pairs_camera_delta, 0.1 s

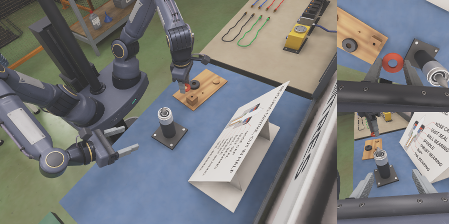R -134 87 699, 76 -22 61, 60 59 -54, 80. L 67 -107 864, 14 59 80, -35 78 -51, 44. Base. Camera 832, -14 -59 -79

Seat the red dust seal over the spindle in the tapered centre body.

R: position x=+0 y=+0 z=+0 | L: position x=-37 y=+22 z=-36 rotation rx=-0.7 ry=-2.2 rz=-2.6 grip=-8 | base forward=+0 left=+0 turn_left=+0.0
